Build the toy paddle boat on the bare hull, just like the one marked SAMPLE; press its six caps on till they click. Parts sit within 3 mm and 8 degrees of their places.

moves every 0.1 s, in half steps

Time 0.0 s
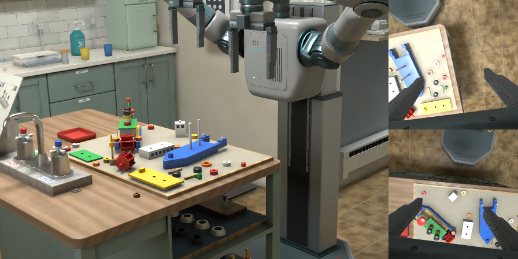C516 R493573768500600500565500424128e456511844 L540581664500600500565500424128e623529669

R502498502 L502498502
B504502501
B515508504
B529515508
B538520511
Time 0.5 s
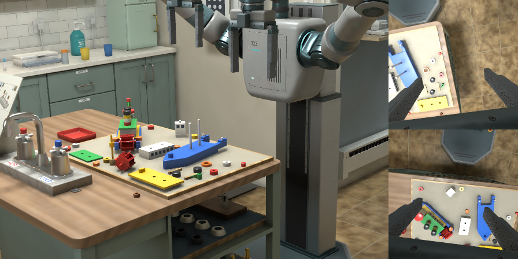C516 R491573760500600499566500425128e453512836 L539580657500600500567500425128e622530664

R496504489 B540521512
B534518510
B522511507
hold
hold
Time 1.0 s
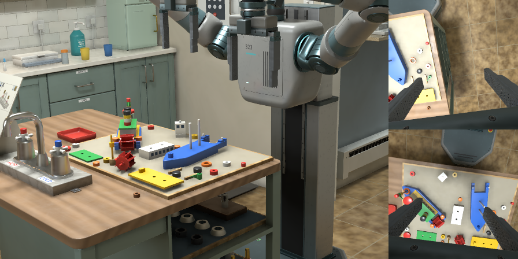C516 R487573743500600501568500427128e447511818 L538581641500600501569500427128e622529650

hold
hold
L496506491
hold
hold
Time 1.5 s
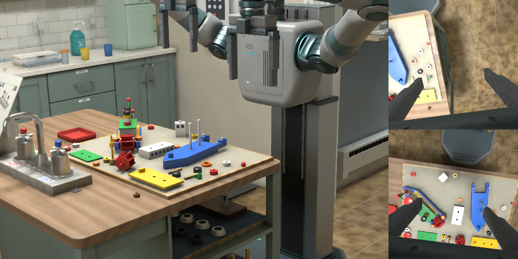C516 R487573743500600501568500427128e447512818 L538582641500600501569500427128e621530650

hold
hold
hold
hold
R494500525 L481514504500488500460
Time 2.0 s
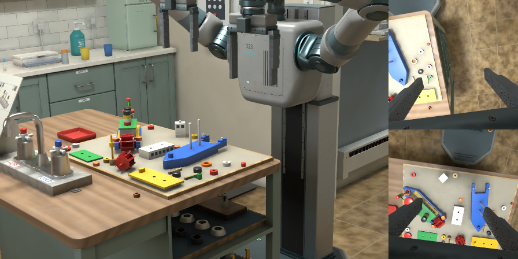C516 R487573744500600500568500427128e447511818 L538581642500600500569500427128e621529650

R488498555 L459532507500474500460
R477498591 L431556513500456500460
R468498616 L410570517500446500487
R462498631e476532624 L398580518498438500500e402502498
R464498631e482536627 L394584515498434500500e395504501
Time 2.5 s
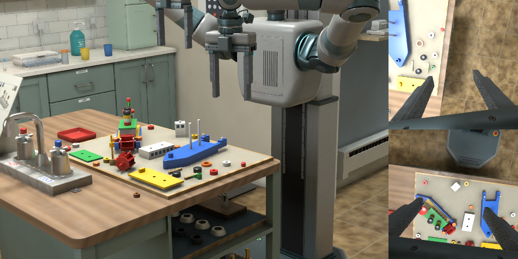C516 R482573764500600499568500427128e442516836 L522595644501600500589499455083e609530650

R473498613 L396586516500434502500e392508504
R480498588 L396586516500434502500
R490498553 L395586513500434502500
L395588511500434502500
L395586511500434502500
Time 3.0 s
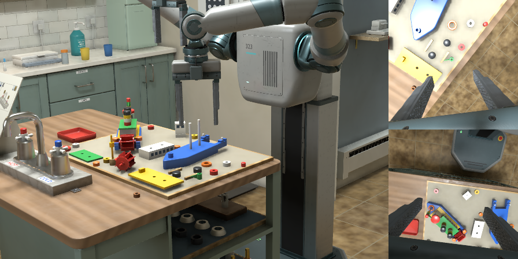C516 R478573778500600499568499427128e441521853 L502611647501600501600499498083e585533651

R502500500 L396586514498434502500
L396586516498432502500e383540527
L394586515498432502500e382546533
L395586513499434504500e383552537
L396582514499436504500e388560540
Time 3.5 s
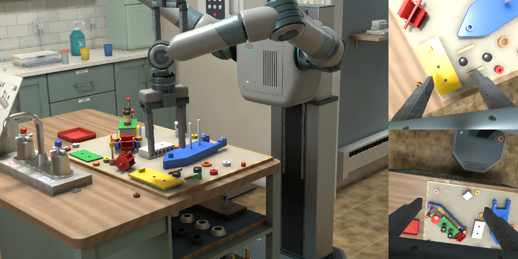C516 R478573778500600500568500427128e441521853 L477632650501600501587499550083e561542657

L413570511497446503500e406560536
L432554509498456502500e425554532
L462532504498474502500e454534520
hold
hold
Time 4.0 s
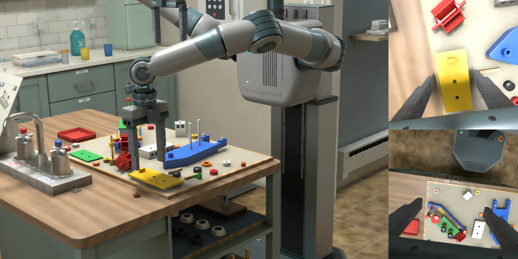C516 R478573778500600500568500427128e441521853 L465641651501600500572500569083e547550663

L502498500
hold
R502498500
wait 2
R506496501 L506496501
hold
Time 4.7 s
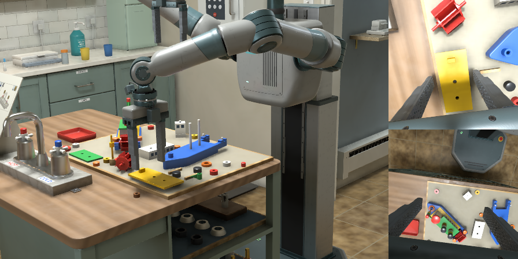C516 R478573778500600500568500427128e441521853 L465641652500600500572500569083e547550663

R506496501 L506496499
hold
hold
hold
L502520500
L502540500e494540492
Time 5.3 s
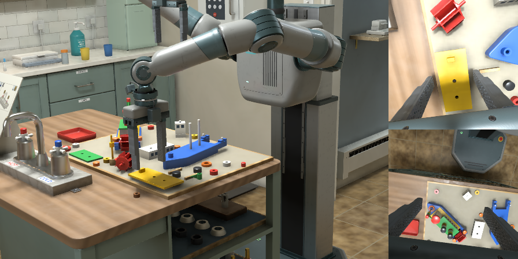C516 R478573779500600500568500427128e441521853 L466641651500600500572500569083e547550663

L504552501e494552488
R502498498 L502544500
L502526500
hold
hold
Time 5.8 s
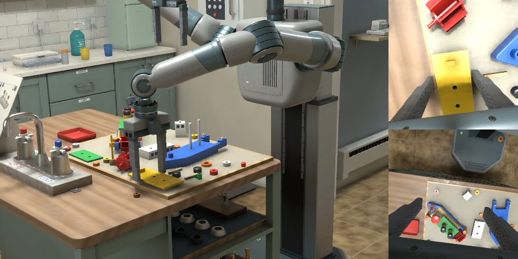C516 R478573778500600500568500427128e441521853 L465650651500600500572500569083e547557661

hold
hold
L504500501500500500460
L504498501500500500460
L504498501500500500460
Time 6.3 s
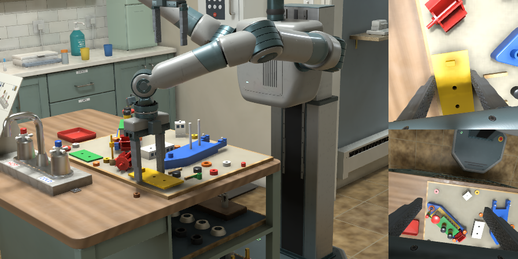C516 R478573778500600500568500427128e441521853 L466650651500600500572500569071e547557661

L504498501500500500490
L502494500500498500490
L505474503500496500490
L508450510500488500500
L519434527500470502500
L529430545500450500500
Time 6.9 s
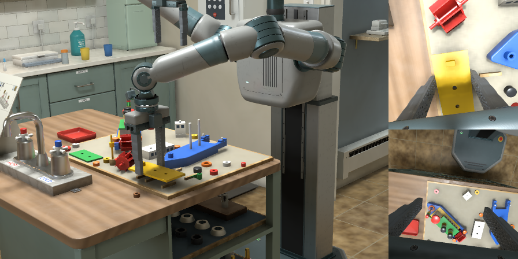C516 R478573778500600500568500427128e441521853 L466644653500600500567500574071e549552661

L538434558500434500500
L539438562502428500500
L541442565502426500500
L541444565502426500500e530448505
L541444565500426498500
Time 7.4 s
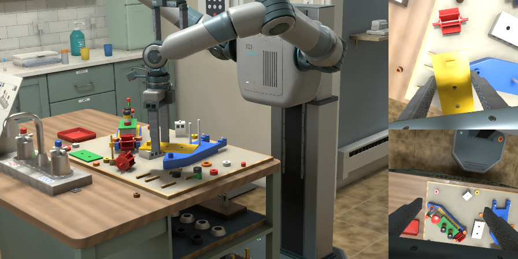C516 R478573778500600500568500427128e441521853 L474631666499600500522500597071e556537663

L541442563500426498500
L541444563500426498500
L541446565502426500500
L543460565502424500500e523456515
L542474567502422500500e519464515
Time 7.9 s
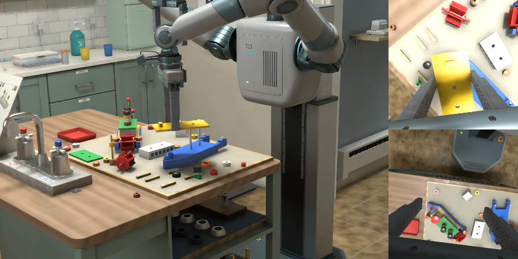C516 R478573778500600500568500427128e441521853 L482620679499600500468500595071e562524667

L544488567500420498500
L542492567500422498500e510466521
L536494557500434500500e508480510
L531496546500448500500
L519498527502468500500
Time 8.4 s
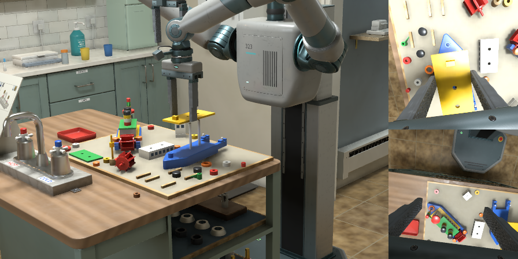C516 R478573779500600500568500427128e441521853 L490619692500600499425500566071e566517670

hold
hold
hold
hold
hold
L504502501
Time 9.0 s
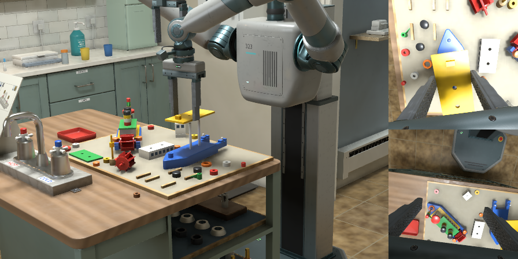C516 R478573778500600500568500427128e441521853 L491619694500600500420500560071e566516670

L504506501
L504512499
L504512501
L504512501
L502512500
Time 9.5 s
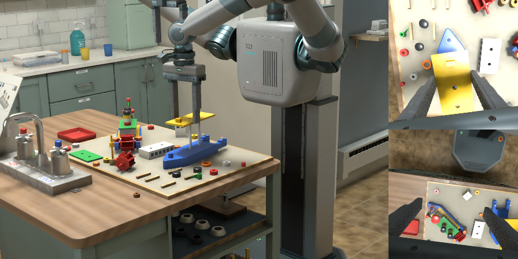C516 R478573778500600500568500427128e441521853 L491621694500600500420500561071e565517670

L502512500
L502514500
L504512501
L504512501
L504508501
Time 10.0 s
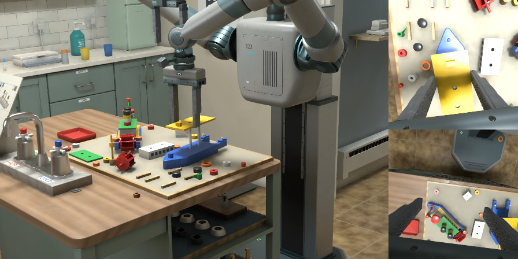C516 R478573778500600500568500427128e441521853 L491624694500600500420500561071e564519669

hold
L502500498
hold
hold
L502530500e486524491
L504564501e477554474
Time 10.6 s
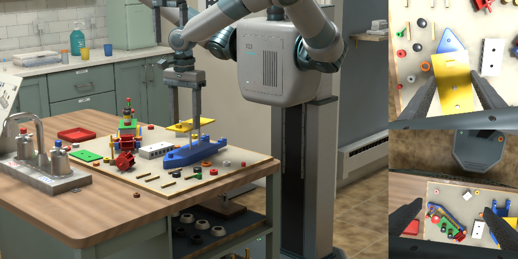C516 R478573779500600500568500427128e441521853 L491627694500600500420500561071e564520669

L504592501e468568470
L502594500e469566475
L502574500e473554482
L503550503e483544484
L503522503e492528488
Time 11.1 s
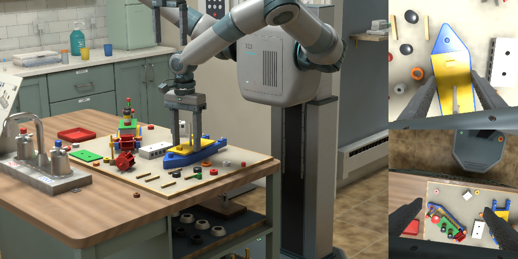C516 R478573778500600500568500427128e441521853 L491644694500600500420500561071e558531664

L504508501
hold
hold
hold
L502498500500500500510
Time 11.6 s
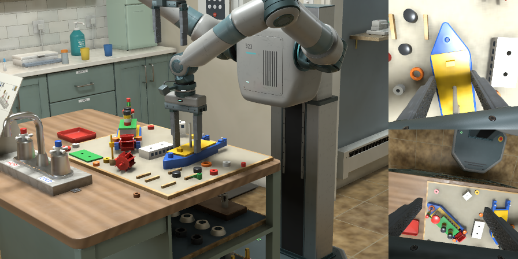C516 R478573778500600500568500427128e441521853 L492644694500600500420500561071e558533663

L502498500500500500509
hold
hold
L502494500
L502474500
L500448502
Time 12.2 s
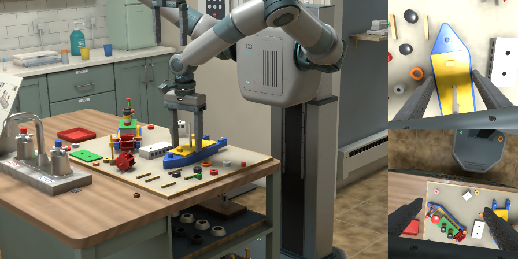C516 R478573778500600500568500427128e441521853 L491643694500600500420500561080e559533663

L490414508500504500500
L478392516500506500500
L459388526500510500500
L443406536500512500500
L426462545500516500500
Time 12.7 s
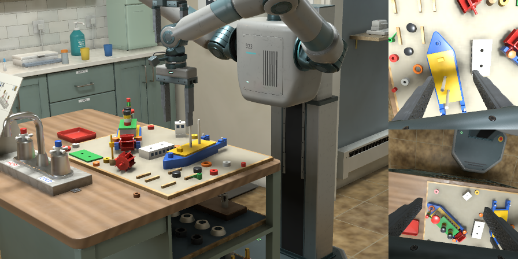C516 R479573778500600500568500427128e441521853 L484622698500600500424500565080e559525668

L419520549500516500500
L419570549500516500500
L424590546500516502500e405564540
L445586535500512502500
L468572522
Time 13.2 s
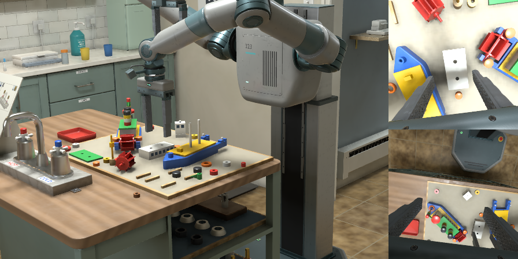C516 R478573778500600500568500427128e441521852 L468636708501600500432501573080e541534676

L488546508
hold
hold
hold
hold
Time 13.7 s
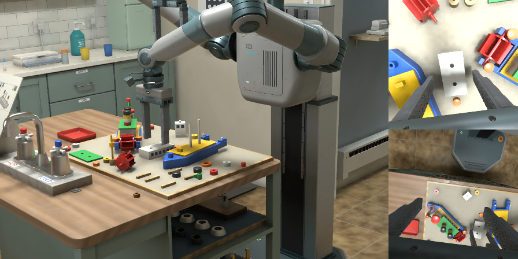C516 R478573778500600500568500427128e441521852 L467641708500600500432500573080e538538677

L504522501500502500485
L504542501
L504554501
L502544500
L502528500
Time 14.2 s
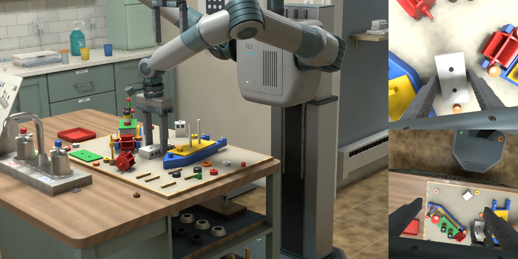C516 R478573778500600500568500427128e441521853 L467649708501600500433500574065e536542677

hold
hold
hold
hold
L502498500500500502460
L504498501500500502460
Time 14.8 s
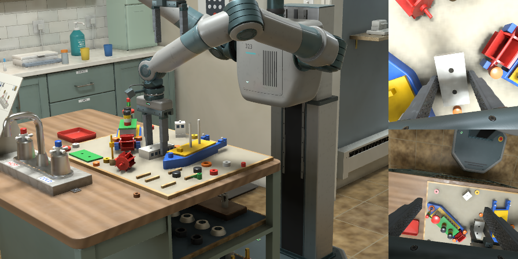C516 R478573778500600500568500427128e441521853 L467650708500600500433500574053e536543677

L504498501500500500460
L502498500500500500490
L502494498500500500490
L506470499500498502490
L515442497
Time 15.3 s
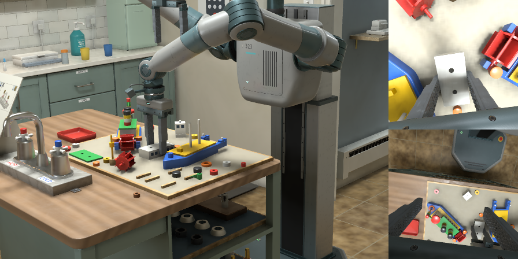C516 R478573778500600500568500427128e441521853 L467649708500600500433500574053e536542677

L536406494500494500500
L556382490500492498500
L571370485500488498500
L581370485500488500500e590416483
L597394481500484500500e599424479
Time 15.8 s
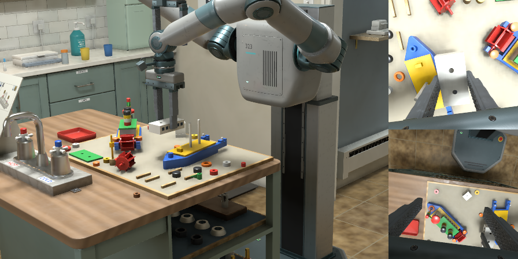C516 R478573778500600500568500427128e441521853 L478626706499600500428500569053e550527673

L609422479500482498500e602436476
L607458479500482498500e590458473
L592484484500486498500e571476475
L560498489e543490483
L530502494500496498500
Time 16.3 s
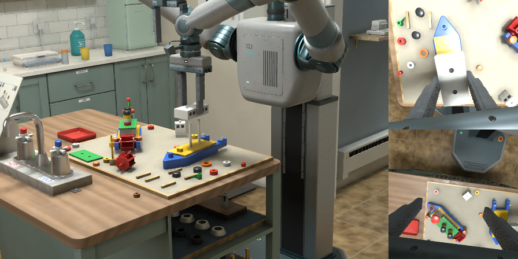C516 R479573778500600500568500427128e441521853 L497616702499600499421500561053e569517669

hold
hold
hold
hold
L504502501
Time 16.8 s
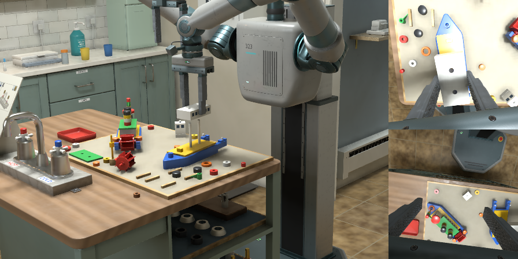C516 R478573778500600500568500427128e441521853 L498617702500600500421500561053e569517668

L504508501
L504512501
L502512500
L502512500
L502512500
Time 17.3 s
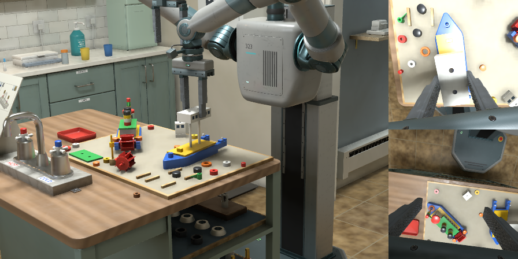C516 R478573778500600500568500427128e441521853 L498619702500600500421500561053e568518668

L504512501
L504512501
L504512501
L502512500
L502508500
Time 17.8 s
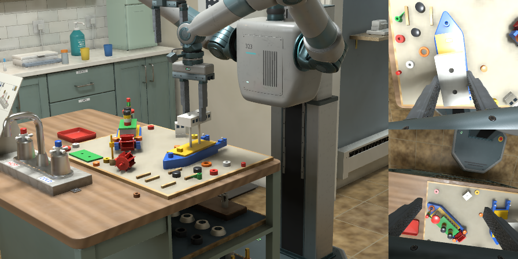C516 R478573778500600500568500427128e441521853 L498622702500600500421500561053e567519667

L502504500
hold
hold
hold
L502528500
L502558500
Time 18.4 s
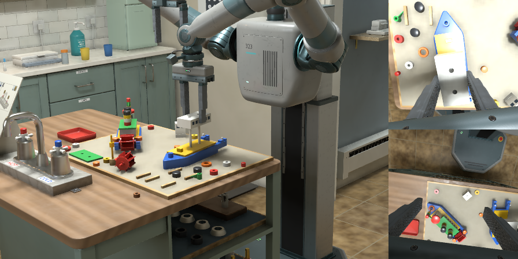C516 R478573778500600500568500427128e441521853 L498625702500600500421500561053e567519667

L504584501
L502584500
L502568500e473532494
L504546501e480522498
L504522501e490512500
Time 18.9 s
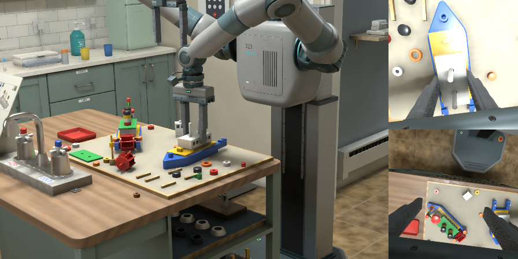C516 R478573778500600500568500427128e441521853 L498640702500600500421500561053e560527666

L504508501e494508499
Le498504498
hold
hold
L502500500500500500510
L502500500500500500509
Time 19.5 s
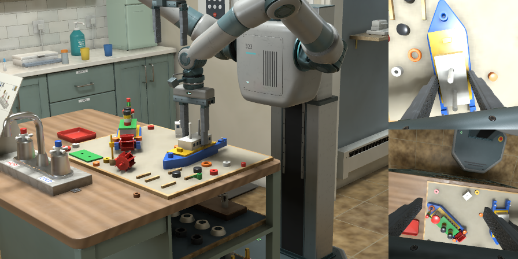C516 R478573778500600500568500427128e441521853 L498641702500600500421500561063e560527666

hold
hold
L502492500
L502470500
L502442498
L506404493500502500500
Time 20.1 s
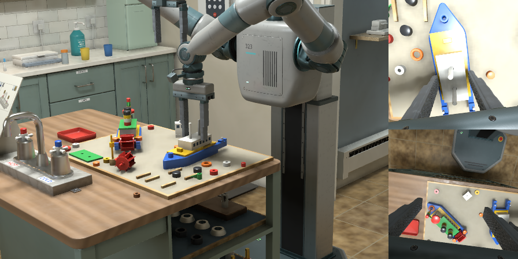C516 R478573778500600500568500427128e441521853 L498635702500600500421500561062e561526666

L510382482500504500500
L520384455500512500500
L531412427500518500500e580486471
L538470404500524500500e574516455
L540526396500524500500e559542448
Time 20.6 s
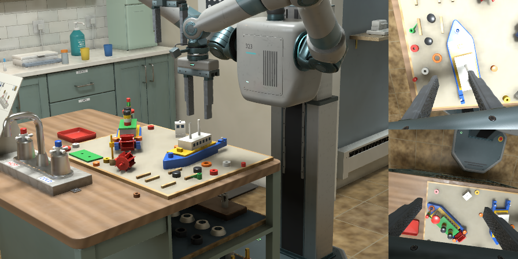C516 R479573778500600500568500427128e441521853 L503618690499600500428500569062e576520662

L535580409500522500500e532564448
L527608434500516500500e510570455
L517606463500510500500
L507588485e483558474
L503552497e487542483
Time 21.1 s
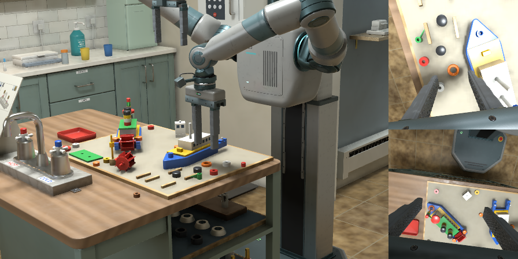C516 R478573778500600500568500427128e441521853 L507636678500600501435500576062e580533653

Le492526490
L502504502
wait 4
L502500500
hold
hold
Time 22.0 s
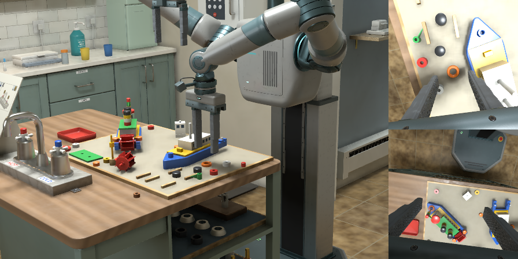C516 R478573778500600500568500427128e441521853 L507640678500600500435500576062e579536652

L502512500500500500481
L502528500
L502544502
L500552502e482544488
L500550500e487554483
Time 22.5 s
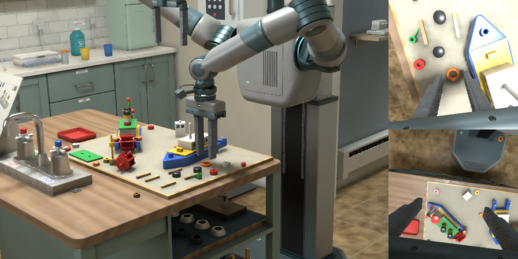C516 R478573778500600500568500427128e441521853 L506645678500600500435500576043e577539651

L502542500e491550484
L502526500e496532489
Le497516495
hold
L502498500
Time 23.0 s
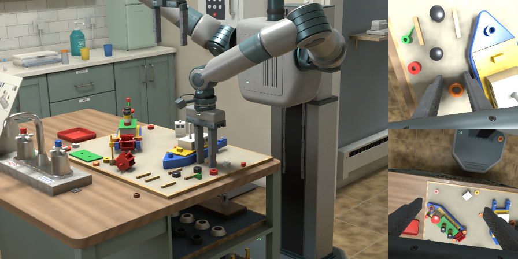C516 R479573778500600500568500427128e441521853 L506652678500600500435500576043e576546649

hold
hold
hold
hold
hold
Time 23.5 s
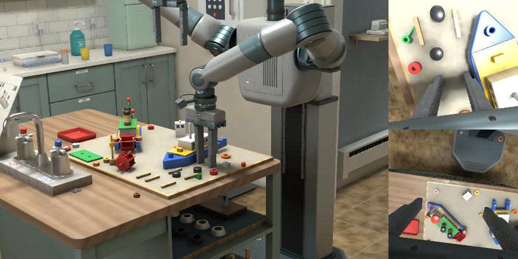C516 R478573778500600500568500427128e441521853 L506652678500600500435500576043e577546649

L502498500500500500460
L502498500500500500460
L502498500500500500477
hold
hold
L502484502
